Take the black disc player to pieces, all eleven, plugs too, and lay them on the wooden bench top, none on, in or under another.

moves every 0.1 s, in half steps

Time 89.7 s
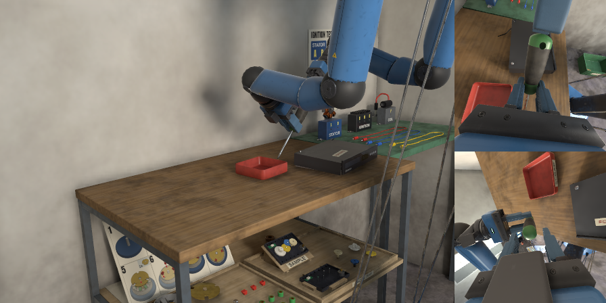C514 R560555599449575458558566548052e642533568 L549574590554571545564500423026e563533498

R508486506
hold
hold
R507506512509492502470 L477502483494494500500
R516512529518482504500 L451506465484486500500
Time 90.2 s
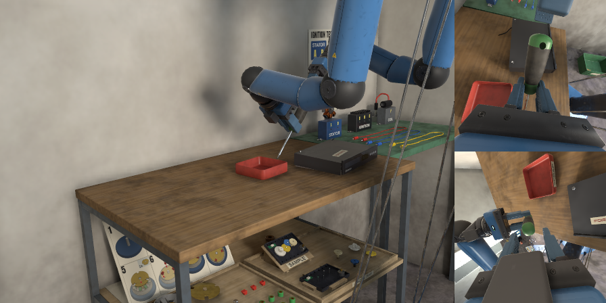C514 R562553601450576459556565551052e642533569 L547574589554572544565498424026e563533498

R522520544526472503500 L431508450478480502500
R527524553532464502500 L419510443474478503500
R531526560535460501500 L413510438472476503500
R533528562535456501500 L413510436472474503500
R535528561535456499500 L413510436472474505500
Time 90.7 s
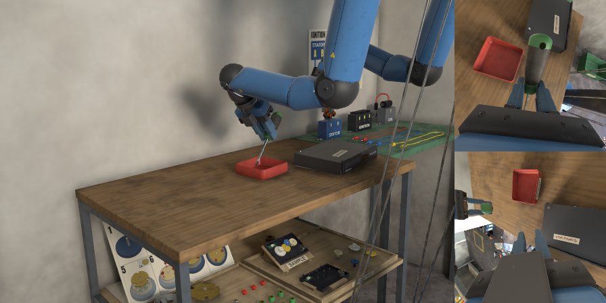C514 R568559614459585466535549580022e639531574 L528577575545581538578485440026e559533498

R533526562532454498500 L413510436472474505500
R533526562532454498500 L411508437473472507500
R533526562530452496500 L411508437475472507500
R535526561529452494500 L410510435475472507500
R533524562528452495500 L408510436475470509500
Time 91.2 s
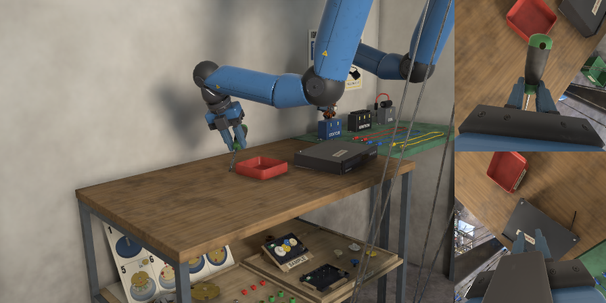C514 R578568633475595479491519598022e637529581 L501580556531592525592477470026e551531499

R533526562525450493500 L411508437478470510500
R533526562525448491500 L413508436478470512500
R535526561524450489500 L410508435478470512500
R535524561522450488500 L408506436480470511500
R532522558517452487500 L408506436483468513500
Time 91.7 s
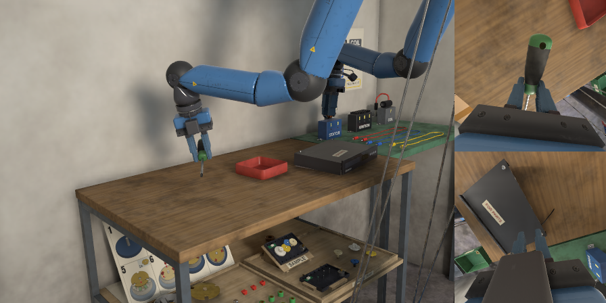C514 R588575650491599492446502584022e635526587 L477583538517598513599483501026e540528499

R529520554515456488500 L410508435483468515500
R522516542512464491500 L411508437483470515500
R516510529509474494500 L414506440485470514500
R508504514505488497500 L431502450487474512500
R503500503 L451502463490482511500
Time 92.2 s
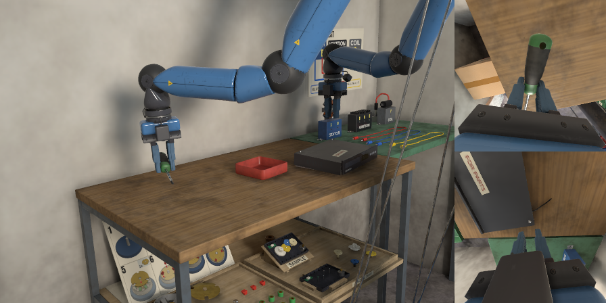C514 R593579660500600499425500566022e633524592 L455585523504600503596495529026e529523498

L472500481
R502500499500500500500 L492498494499498502500
hold
R500498500
hold
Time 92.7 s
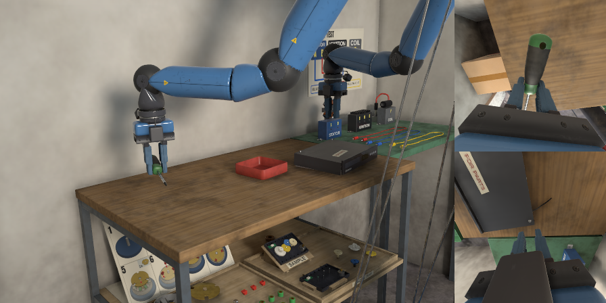C514 R593579660500600500424500565022e633524591 L451585519500600500594500534026e527522498

hold
hold
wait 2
R500504500 L500502500
R500516500e500518500 L500516500e498516501
R500532500e500536500 L500534500e500534500
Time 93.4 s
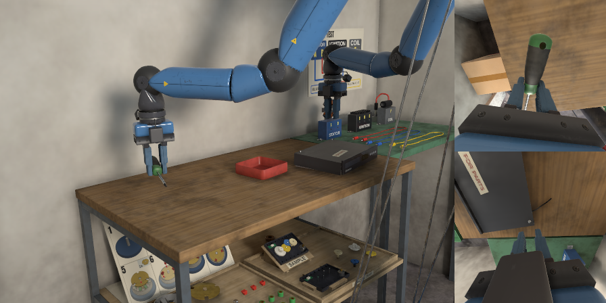C514 R593580660500600500424500565022e633525591 L450587519500600500594500534026e527523498

R499546498e500544500 L500546500e500544500
R500550500e500542500 L500548500e500542500
R500548500e500540500 L500546500e500540500
R502536499e500540500 L502536499e500540500
R502522499e500538500 L500520500e500538500
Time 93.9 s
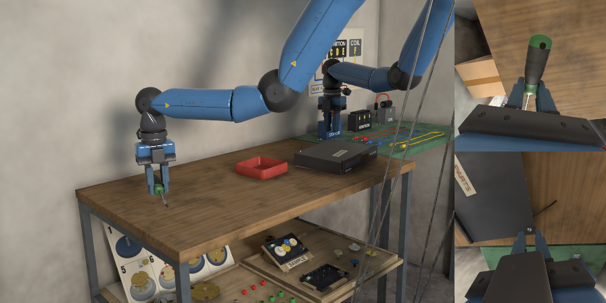C514 R593593660500600500424500565022e633537591 L450599519500600500594500534026e527535498

hold
hold
R500498500
L502502499
hold
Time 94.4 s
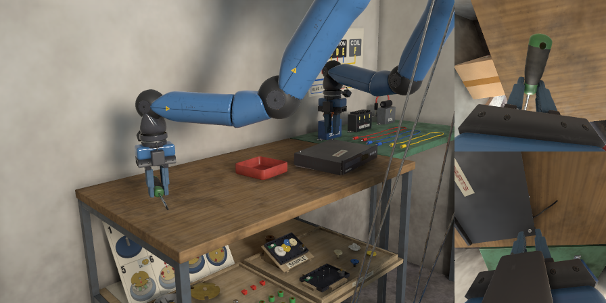C514 R593594660500600500424500565022e633539591 L450600519500600500594500534026e527537498

L500510500
L500532500
L500546500
L500544500
L500532500
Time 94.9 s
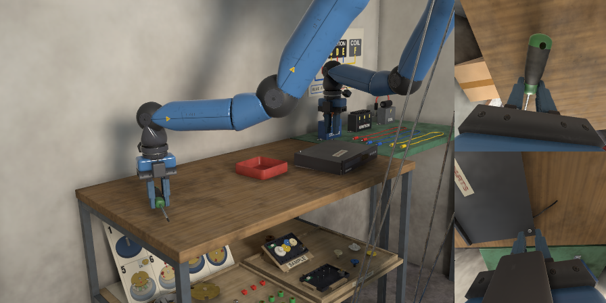C514 R593594660500600500424500565022e633539591 L450609520500600500594500534026e526536498

L502522499
L502512499
hold
hold
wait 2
L500498500500500500522
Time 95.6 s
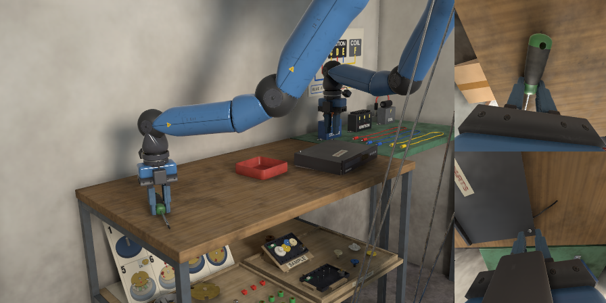C514 R593594660500600500424500565022e633539591 L450612519500600500594500534026e526536498

hold
hold
hold
hold
hold
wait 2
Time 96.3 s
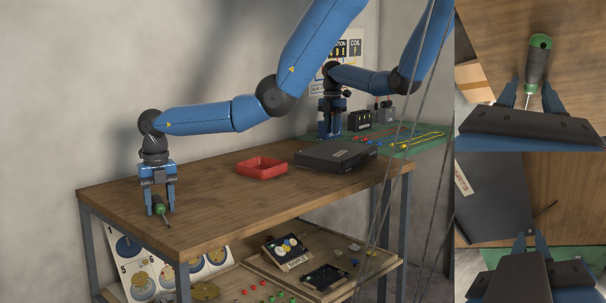C514 R593594660500600500424500565022e633539591 L450612519500600500594500534048e526536498

L500470500
L500440500
L504426501500502500500
L510426506500508500500
L525444522499528498500
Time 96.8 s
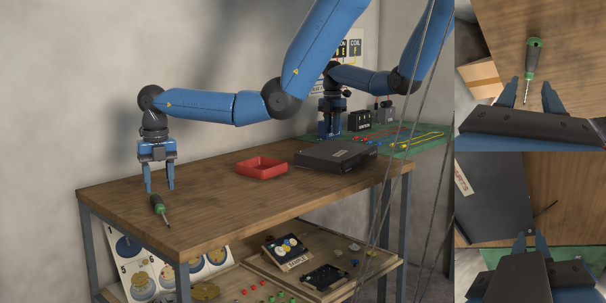C514 R593594660500600500424500565022e633539591 L452595521499600500596501529048e528538498

L544470542499550498500
L563488558499570498500
L576494569500584500500
L582496573500592500500
L582496573499592498500
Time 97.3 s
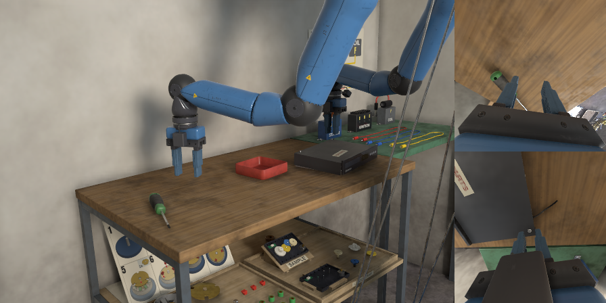C514 R593594660500600500424500565022e633539591 L471592538500600500590500456048e540543501

L580496574499590498500
L580496574499592498500
L580496574502592499500
L580498574502592499500
L580496574499592498500
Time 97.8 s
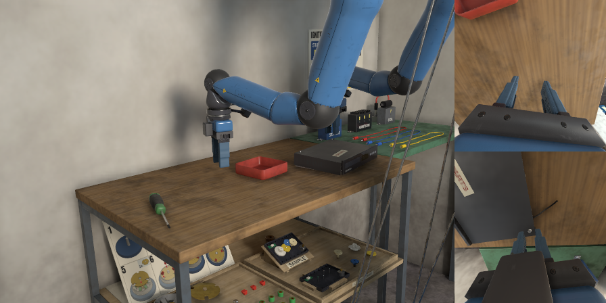C514 R593594660500600500424500565022e633539591 L493591559499600500523500403048e550545505

L582496573499590498500
L580496574501590498500
L580496574502592499500
L580496576500592500500
L580496576499592498500
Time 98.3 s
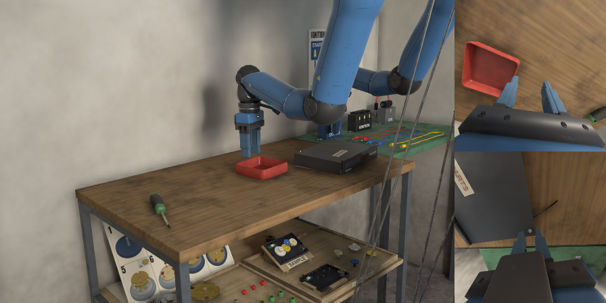C514 R593594660500600500424500565022e633539591 L515590580499600499440499420048e556545511

L580494576501592498500
L580496574502590499500
L580496574500592500500
L580494574500592500500
L580494574502590499500
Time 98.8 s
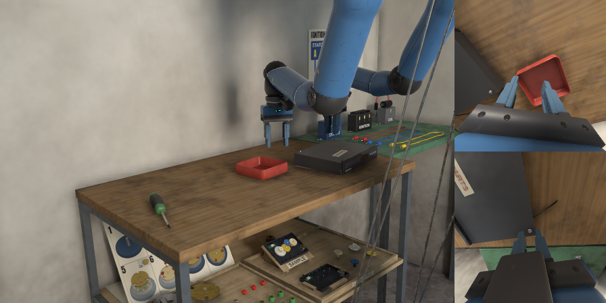C514 R593594660500600500424500565022e633539591 L537589600499600500400499495048e560541523

L580496574501590498500
L576496569499586498500
L569496564500578500500
L552500548502560499500
L533506530502540499500
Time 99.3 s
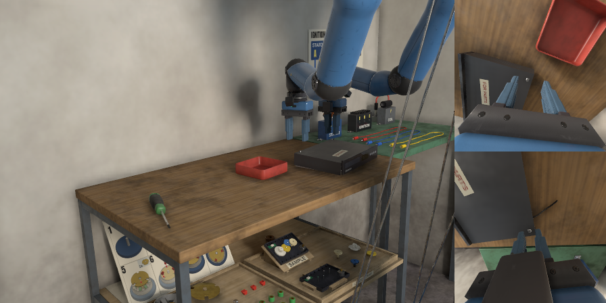C514 R593594660500600500424500565022e633539591 L554589616500600500418500558048e565534537

L516518514502520499500
L505526505
L500520500500500500500
L500508500500500500500
L500502500
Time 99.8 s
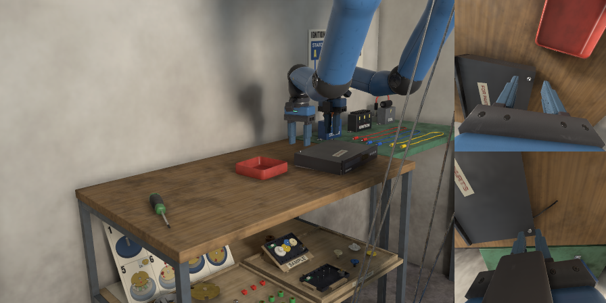C514 R593594660500600500424500565022e633539591 L556594618500600500424500565048e566532539

hold
hold
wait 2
R501508498 L501510498500500500474
R501518498 L503518497
R501520498 L503520497
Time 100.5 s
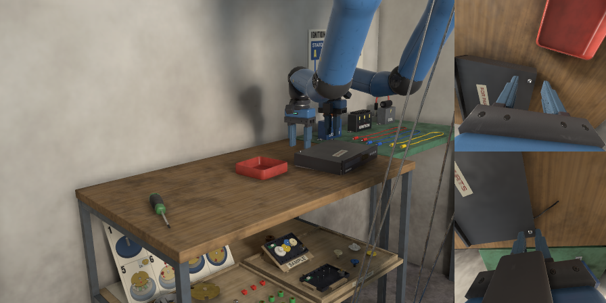C514 R593596660500600500424500565022e633539591 L557596618500600500424500565048e566533538

R500516500 L500516500
R500516500 L500516500
R500514500 L500514500
hold
R500502500
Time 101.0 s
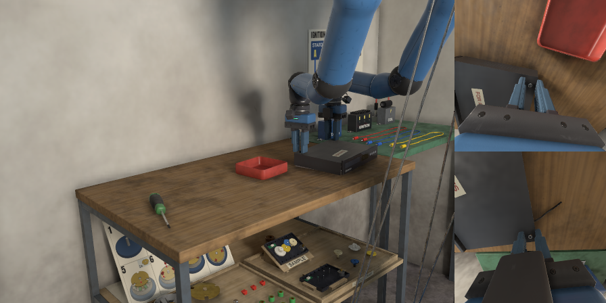C514 R593600660500600500424500565022e633539591 L557600618500600500424500565022e566533539

hold
hold
R500498500500500500486 L500500500500500500485
hold
hold
hold
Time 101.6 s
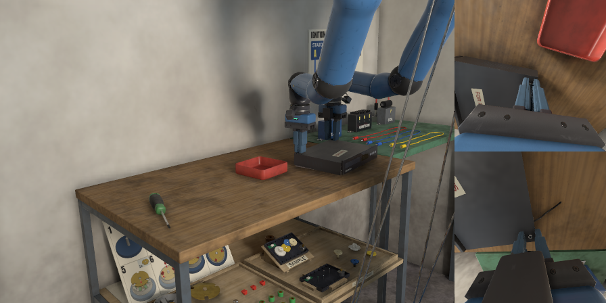C514 R593600660500600500424500565015e633539591 L557600618500600500424500565008e566532539

hold
hold
hold
R499494498500500500497 L500494500
R499488498 L500488500
R500486500 L499486498
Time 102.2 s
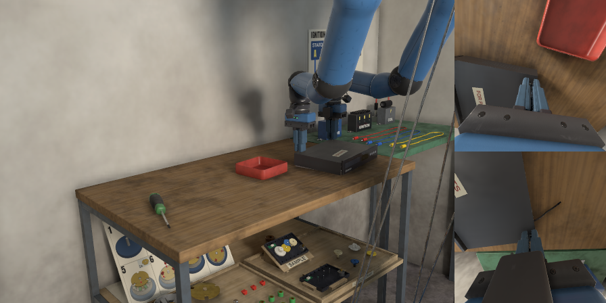C514 R593599660500600500424500565007e633539591 L557599618500600500424500565008e566533539

R502488499 L499488498
hold
R500498500
hold
hold
R498490515 L497488480
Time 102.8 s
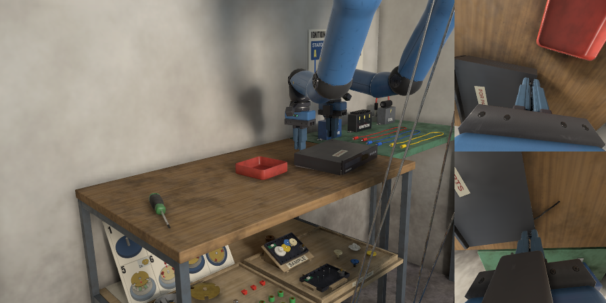C514 R593597660500600500424500565007e633539591 L556597617500600500424500565008e566533538

R495482535 L491480457
R493484550 L482488434
R492496556 L477498421
R491508552 L479502421
R493520543 L481506429
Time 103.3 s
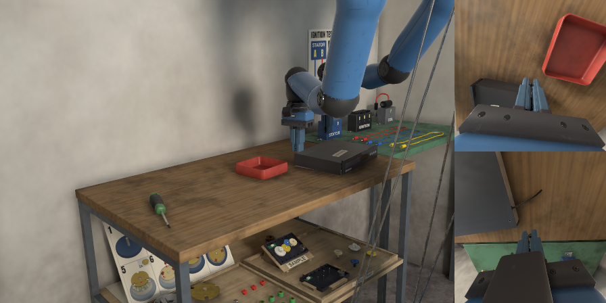C514 R591596674500600499424500565007e629531603 L552595599500600500424500565008e566542522

R497538528 L486524448
R499550513 L491544467
R501552502 L498558484
R500546500 L501560496
R500532500 L500546500
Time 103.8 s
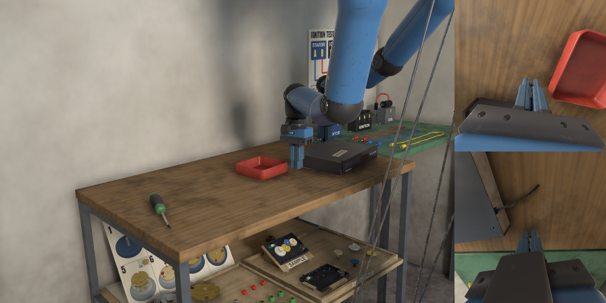C514 R591609676500600499424501565007e626526609 L550608592500600500424500565008e566545514

R500516500 L500526500
R500510500 L500514500
R500508500 L502510499
hold
L500500500
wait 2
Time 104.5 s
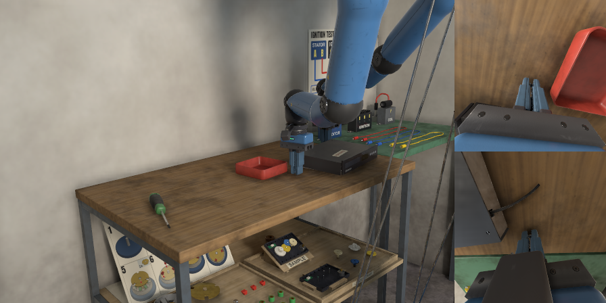C514 R591611677500600500424500565007e625524611 L550611593500600500424500565008e566545515

R499500498500500500514 L500498500500500500514
hold
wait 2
L500500500
hold
hold
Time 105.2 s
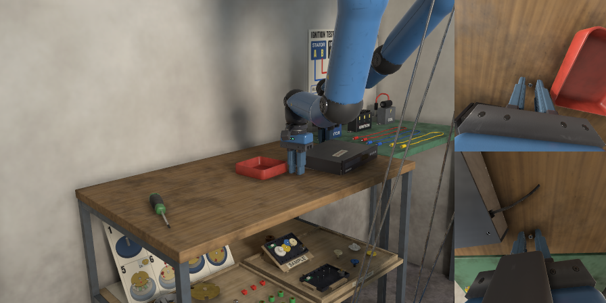C514 R590611677500600500424500565021e625524610 L550611593500600500424500565022e566545515

hold
R500470500 L499482498
R502442499 L499462498
R503430497 L502446499
R509430494500500500500 L502438499
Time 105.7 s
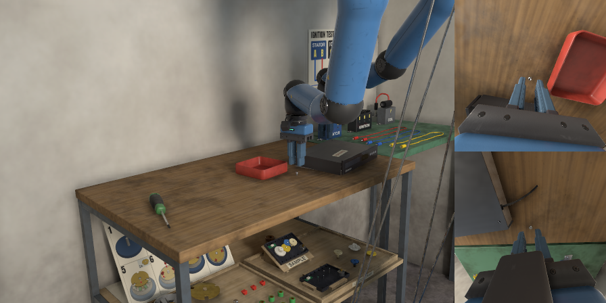C514 R591599676500600500424500565021e627528607 L550602593500600500424500565022e566545514

R522446482503500503500 L509442502502500501500
R541470466506500507500 L518454506503500505500
R557486451506500509500 L532470510506502509500
R569494442509500510500 L542484516509502512500
R571498440509498510500 L542494516512500513500
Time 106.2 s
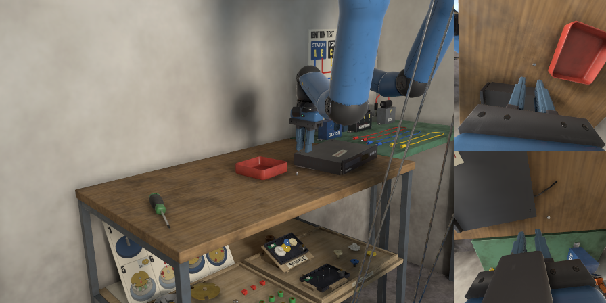C514 R605593665492599507425489565021e639541590 L558593596492599506425490566022e569546513

R566500445507498511500 L535498513511500511500
R547504460506500507500 L525506510506500507500
R530512473503500505500 L514516507503500503500
R515524488 L505524505502500501500
R505532497500500500500 L502526501
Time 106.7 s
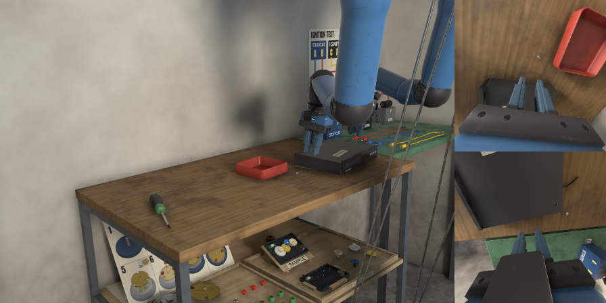C514 R614596657487598511425483564021e648547576 L562597598487598511426483565022e571546511

R500522500 L500516500
hold
hold
R501498498
hold
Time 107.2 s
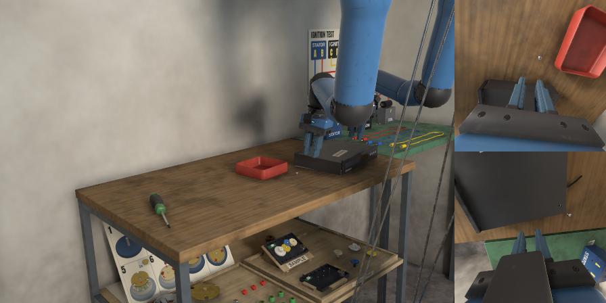C514 R614598657487599511425483564021e648547575 L562598597487598511426483565022e571546511

hold
hold
R501500502
hold
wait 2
R499518498500500500540 L502518499500500500540
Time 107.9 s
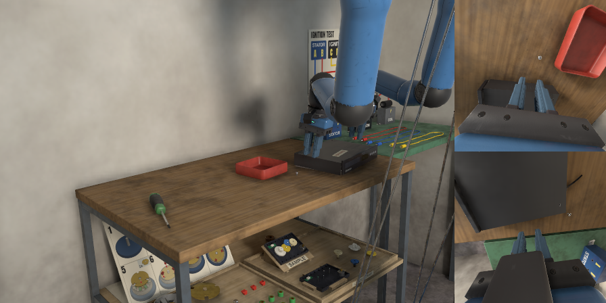C514 R614598657487599511425483564021e648547575 L562598598487598511426483565022e571546511

R499534498 L504534499
R499542498 L506542498
R497540497500498500500 L507540502500498500500
R494528491 L508526506
R491512488 L511512511
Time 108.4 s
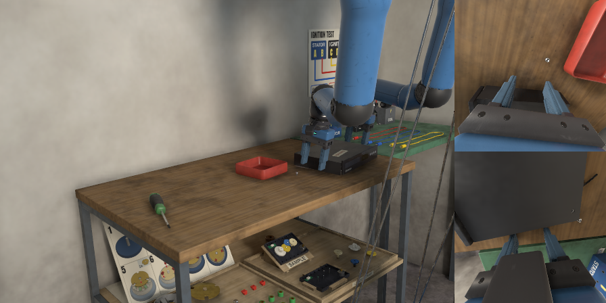C514 R614608656487599511424483563061e648547575 L564608598487599511425483564062e572546512

R491504488 L511504511
R493500489 L508500508
R494500491 L506498507
R494500493 L506498509
hold
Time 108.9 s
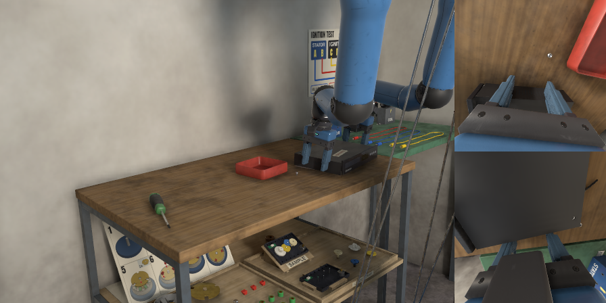C514 R612608655487598512424483563061e648548573 L565608599487599510426483565062e572545514

R495500491
hold
hold
R495492491 L506490509
R495484491 L506482509
R496480493 L506476509
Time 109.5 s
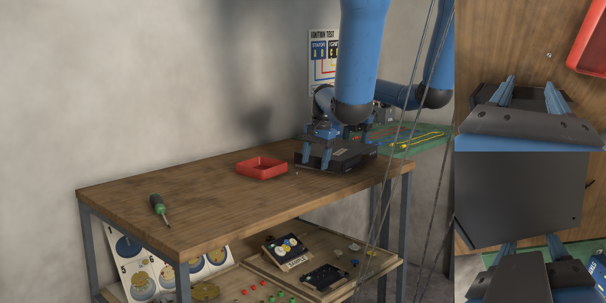C514 R612606655487599512424483563061e648548573 L565607599487599510426483565062e572546513

R496480493 L506474509
R496478493 L506472509
R496474493 L506468509
R495462491 L505456509
R495452491 L505446509
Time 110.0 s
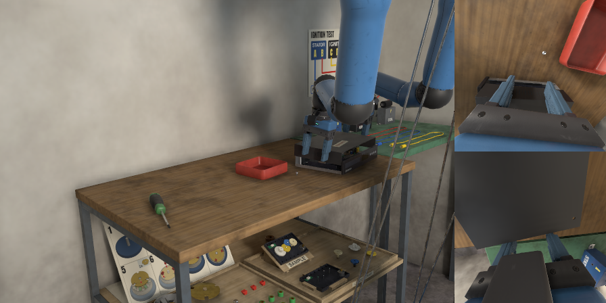C514 R612598655487599512424483563061e648548573 L565599599487599510426483565062e572546513

R495454491 L505448509
R496464493 L506458509502498499500
R494478493 L506474509
hold
L505492509
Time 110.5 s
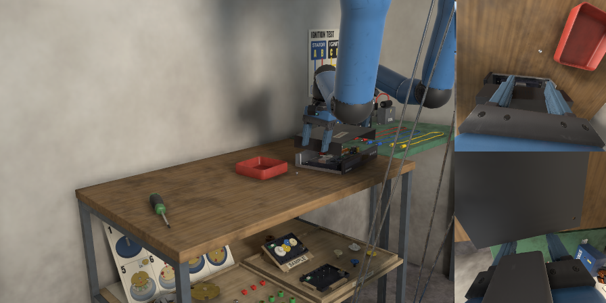C514 R612592655487599512424483563061e647547574 L565593600486599510426483565062e572545514

hold
hold
hold
R482498472 L491494490
R466498449499502502500 L473494470504500499500
R450498429 L454494452504502499500
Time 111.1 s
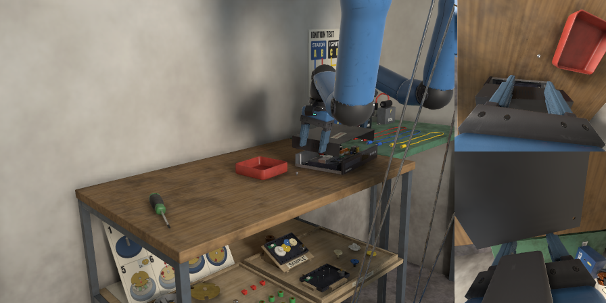C514 R609592651487599512425483564062e648548571 L562592596486598510426483566062e572546510

R440498417498504501500 L444494438502502499500
R434498410498504501500 L441494433502502499500
R434498410499504502500 L439494434501502498500
R435498412 L439494434501502498500
R435498412499502502500 L441494433502502499500
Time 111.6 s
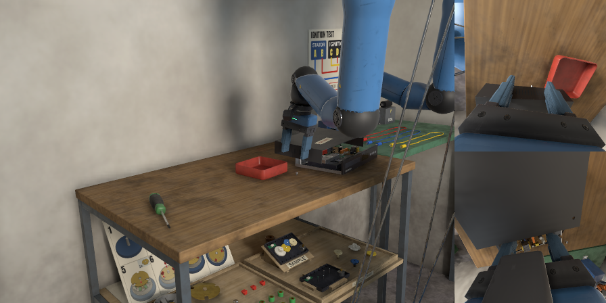C514 R593592629488599513427483567062e650550561 L544592576487599511429483568062e570550493

R434498410499504502500 L441494433
R434496410499504502500 L439496434500502500500
R434496410 L439496434500502500500
R433496410497502503500 L438496432502502499500
R433496410497504503500 L439496434502502499500
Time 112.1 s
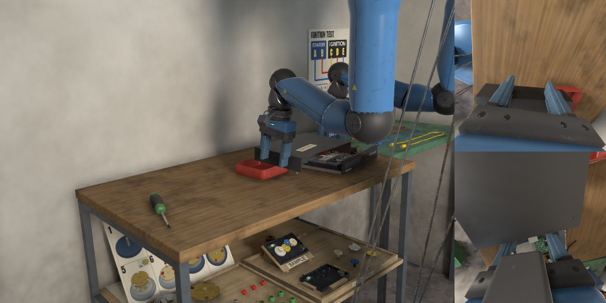C514 R578592607489599513430483570062e650550557 L526592556488598512432483571062e574550482

R433496410 L438496432500502500500
R433494412499502504500 L440496431
R433494412499502504500 L440496431500500500500
R431494411499502502500 L440496431500502500500
R433494412499502502500 L440496431
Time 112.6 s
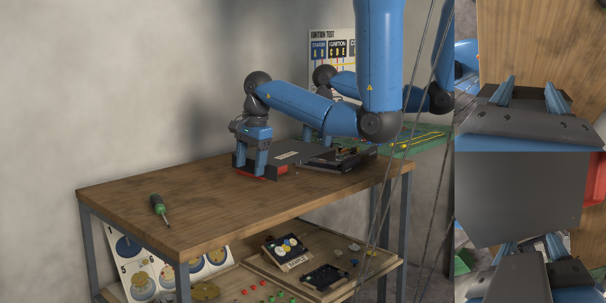C514 R562592585490599514433483572062e644549557 L508591536488598513435482574062e578550481

R439494421497502503500 L447496440499500498500
R447496433497502503500 L457500449499500498500
R459506449 L470508465
R471518462499500504500 L484520477500498500500
R482534478 L495538491
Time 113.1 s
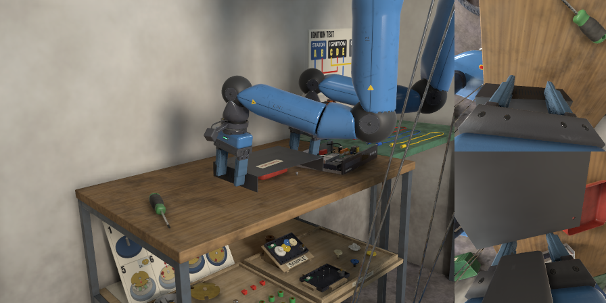C514 R551594570490599514435483574062e636548556 L496594523488598513437482575063e576550484

R489548489 L504552499
R492552492 L507556504
R492548494 L507552504
R492532494 L507536504
R492516492 L507520504
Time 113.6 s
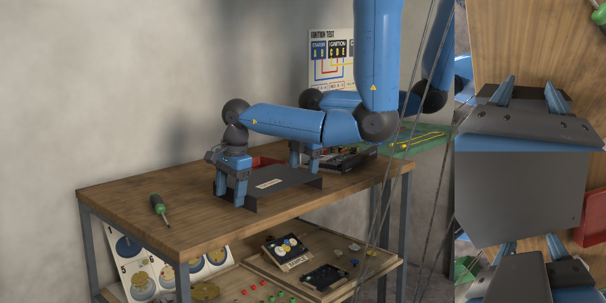C514 R550608570490599513435483574061e636548556 L496607522488598513437482575063e577550483

R492508492 L507512504
R492504494 L507510504
R492502494
L508502506
hold
hold
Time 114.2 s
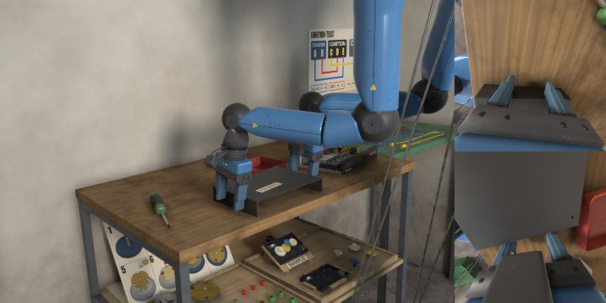C514 R550609569489599513435483574061e636548556 L496609522488598512437483575062e576550484

R500498500 L500500500
R508494506 L494496493
R511482511 L489484489
R511470510 L489468489
R508454506 L494452493
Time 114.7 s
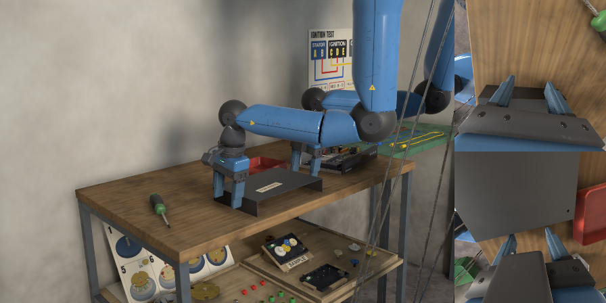C514 R552606571488598513435483574061e639548556 L494606520488598513436482575062e575550484

R505444503 L497444497
R501450502 L498450499
R500462500 L498464499
R500480500 L500482500
L500494500
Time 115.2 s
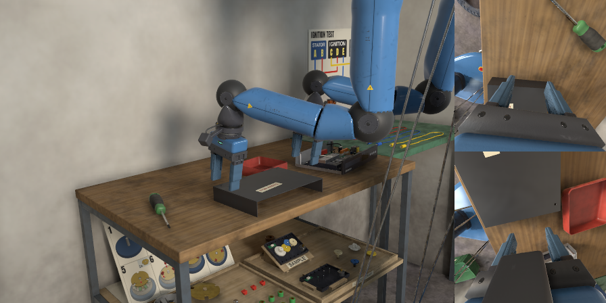C514 R553594571488598513435482574061e638548556 L493595520488598513436482574062e574550485

hold
hold
R510500514498508501500 L522500521503500497460
R520498530496518501500 L545500544504500493460
R531498546494526502500 L564500560506500490460
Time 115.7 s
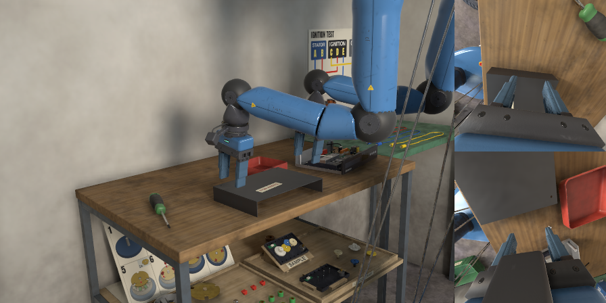C514 R555594576489599512442484580061e640549557 L500594526491599515435483574047e576550484

R538498556494532502500 L575500571508498490460
R543500561494536500500 L580502576507498488461
R541498561494538500500 L581500578507498488500
R541500561494538500500 L581500578509498487500
R542500563494538500500 L580502576509498487500
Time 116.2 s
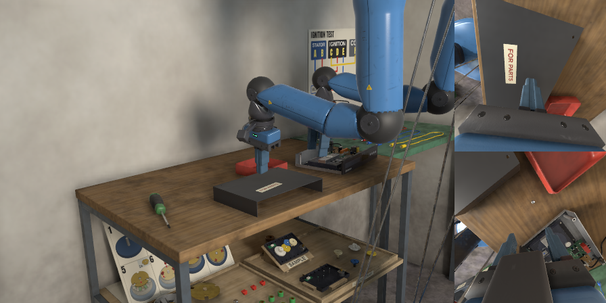C514 R566594591492599509469489595061e644549558 L519595545500598521432485572000e578550480

R542498563494538500500 L580502576509498487500
R544498563496538499500 L581500578509498487500
R544500563496538499500 L581500578508498485500
R542500563496538499500 L581500578507498486500
R542498563496536499500 L581498578507498488500
